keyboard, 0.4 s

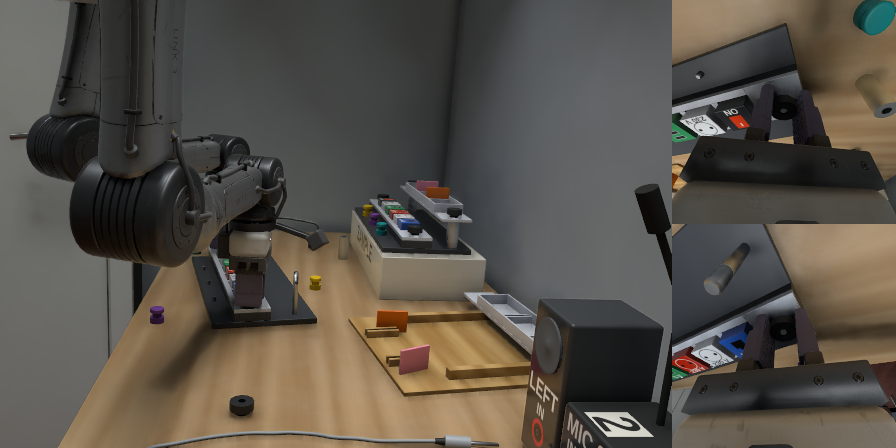R -112 315 929, 0 100 0, 1 0 -100, 25. L -207 315 1243, 0 100 0, 19 0 98, 24. Camera 362, 1 21 98, 100 -6 0

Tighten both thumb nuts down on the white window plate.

R> x25 L> e37 x24
